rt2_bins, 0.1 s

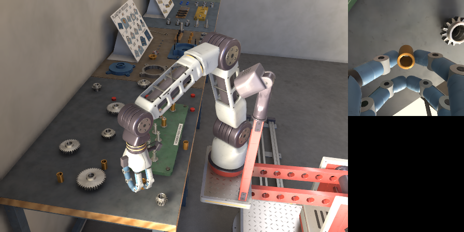R 618 426 53, 0 0 -100, -74 67 0, 15, tips 18 -15 146, 18 16 146, -18 6 143, -18 -6 143. Base. Camera 403 1161 826, 12 -82 -55, -99 -17 3

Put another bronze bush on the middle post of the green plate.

0 130 112 137 128 128 128 254 128 128 128 128 128 128 128 128 128 128 128 128 128 128 128
